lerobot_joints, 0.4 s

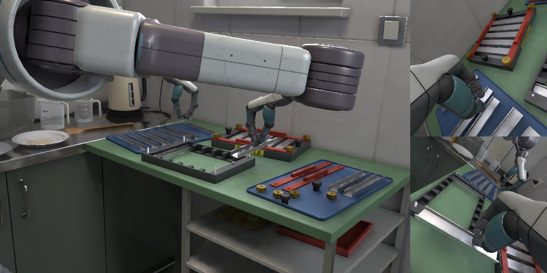R joints 107 47 -88 88 120 -60 -66, 744 -140 108, 2 10 -100, -9 99 9, 0, tips 21 50 153, 30 67 155, 6 67 154. L joints 106 56 -87 97 73 -54 19, 796 266 105, -8 3 -100, -90 43 9, 7, tips 21 -45 153, 30 -71 155, 6 -72 155. Torso joints 435. Base. Camera -315 -945 477, 69 67 -27, 71 -71 2
{"right_j1.pos": 106.6, "right_j2.pos": 47.2, "right_j3.pos": -88.0, "right_j4.pos": 88.5, "right_j5.pos": 120.1, "right_j6.pos": -60.1, "right_j7.pos": -66.3, "right_grip.pos": 0, "right_thumb_x.pos": 21.4, "right_thumb_y.pos": 49.6, "right_thumb_z.pos": 153.0, "right_index_x.pos": 29.6, "right_index_y.pos": 66.8, "right_index_z.pos": 154.6, "right_middle_x.pos": 6.2, "right_middle_y.pos": 66.5, "right_middle_z.pos": 154.2, "left_j1.pos": 106.5, "left_j2.pos": 56.2, "left_j3.pos": -87.0, "left_j4.pos": 97.0, "left_j5.pos": 73.5, "left_j6.pos": -53.9, "left_j7.pos": 19.4, "left_grip.pos": 6, "left_thumb_x.pos": 20.8, "left_thumb_y.pos": -44.7, "left_thumb_z.pos": 153.0, "left_index_x.pos": 29.9, "left_index_y.pos": -71.3, "left_index_z.pos": 154.6, "left_middle_x.pos": 5.6, "left_middle_y.pos": -72.0, "left_middle_z.pos": 154.8, "t1.pos": 434.8, "forward.pos": 0.0, "left.pos": 0.0, "turn_left.pos": 0.0}

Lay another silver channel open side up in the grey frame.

{"right_j1.pos": 105.1, "right_j2.pos": 46.4, "right_j3.pos": -88.7, "right_j4.pos": 96.1, "right_j5.pos": 118.4, "right_j6.pos": -54.1, "right_j7.pos": -62.4, "right_grip.pos": 0, "right_thumb_x.pos": 23.1, "right_thumb_y.pos": 66.6, "right_thumb_z.pos": 146.2, "right_index_x.pos": 29.6, "right_index_y.pos": 54.8, "right_index_z.pos": 149.6, "right_middle_x.pos": 6.6, "right_middle_y.pos": 60.3, "right_middle_z.pos": 151.4, "left_j1.pos": 106.2, "left_j2.pos": 55.0, "left_j3.pos": -87.2, "left_j4.pos": 92.6, "left_j5.pos": 63.7, "left_j6.pos": -56.4, "left_j7.pos": 37.8, "left_grip.pos": 6, "left_thumb_x.pos": 20.9, "left_thumb_y.pos": -44.8, "left_thumb_z.pos": 153.0, "left_index_x.pos": 29.8, "left_index_y.pos": -71.0, "left_index_z.pos": 154.6, "left_middle_x.pos": 5.6, "left_middle_y.pos": -71.8, "left_middle_z.pos": 154.8, "t1.pos": 435.0, "forward.pos": -0.1, "left.pos": 0.0, "turn_left.pos": 0.0}
